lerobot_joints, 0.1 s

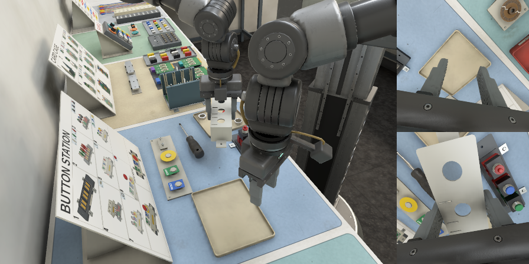R joints 93 31 -116 136 -71 -16 -21, 356 -221 137, 0 -1 -100, -55 84 -1, 58. L joints 97 -3 -115 71 -68 15 72, 567 18 172, 0 0 -100, 100 -7 0, 46. Torso joints 862. Base. Camera 913 161 617, -59 -51 -62, -60 80 -8
{"right_j1.pos": 93.4, "right_j2.pos": 30.9, "right_j3.pos": -116.4, "right_j4.pos": 136.0, "right_j5.pos": -70.7, "right_j6.pos": -15.5, "right_j7.pos": -21.4, "right_grip.pos": 53, "left_j1.pos": 97.2, "left_j2.pos": -3.3, "left_j3.pos": -114.8, "left_j4.pos": 71.5, "left_j5.pos": -68.0, "left_j6.pos": 14.7, "left_j7.pos": 72.2, "left_grip.pos": 42, "t1.pos": 862.3, "forward.pos": 0.0, "left.pos": 0.0, "turn_left.pos": 0.0}

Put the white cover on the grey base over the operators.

{"right_j1.pos": 93.1, "right_j2.pos": 18.5, "right_j3.pos": -115.2, "right_j4.pos": 136.3, "right_j5.pos": -70.5, "right_j6.pos": -15.2, "right_j7.pos": -23.5, "right_grip.pos": 45, "left_j1.pos": 97.7, "left_j2.pos": -3.2, "left_j3.pos": -114.5, "left_j4.pos": 71.8, "left_j5.pos": -68.3, "left_j6.pos": 15.0, "left_j7.pos": 72.3, "left_grip.pos": 42, "t1.pos": 856.7, "forward.pos": -0.1, "left.pos": 0.0, "turn_left.pos": 0.0}
